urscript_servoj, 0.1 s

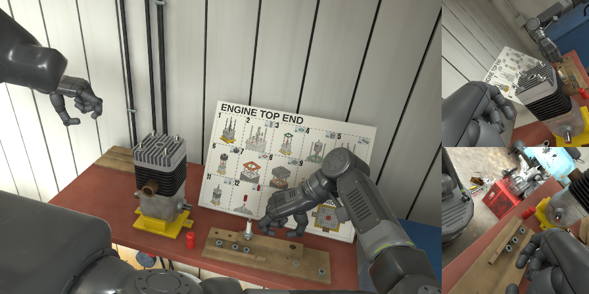R joints 73 65 -59 90 115 -88 -82, 456 -324 71, 5 0 -100, -23 97 -1, 11, tips 18 28 106, 17 66 108, 6 43 74, -10 40 66, -21 39 60. L joints 110 66 -84 108 131 -53 -36, 468 162 262, 11 -36 -93, -29 88 -38, 17, tips 17 -24 106, 17 -69 108, 6 -43 74, -10 -41 66, -22 -39 60. Torso joints 186. Base. Camera -108 -326 633, 82 23 -52, 30 -95 5
servoj([1.2695, 1.1414, -1.0378, 1.5735, 2.0065, -1.5357, -1.4237]) # right
rq_move(226) # right
set_thumb([0.018, 0.028, 0.106]) # right
set_index([0.017, 0.066, 0.108]) # right
set_middle([0.006, 0.043, 0.074]) # right
set_ring([-0.010, 0.040, 0.066]) # right
set_little([-0.021, 0.039, 0.060]) # right
servoj([1.9182, 1.1570, -1.4595, 1.8869, 2.2804, -0.9196, -0.6223]) # left
rq_move(210) # left
set_thumb([0.017, -0.024, 0.106]) # left
set_index([0.017, -0.069, 0.108]) # left
set_middle([0.006, -0.043, 0.074]) # left
set_ring([-0.010, -0.041, 0.066]) # left
set_little([-0.022, -0.039, 0.060]) # left
set_torso([0.186])
set_base([0.000, 0.000, 0.0000])

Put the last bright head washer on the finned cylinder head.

servoj([1.2236, 1.1385, -1.0504, 1.4654, 2.0039, -1.6094, -1.6040]) # right
rq_move(225) # right
set_thumb([0.017, 0.028, 0.106]) # right
set_ring([-0.010, 0.040, 0.065]) # right
rq_move(208) # left
set_little([-0.021, -0.039, 0.060]) # left
set_base([0.000, 0.000, -0.0002])
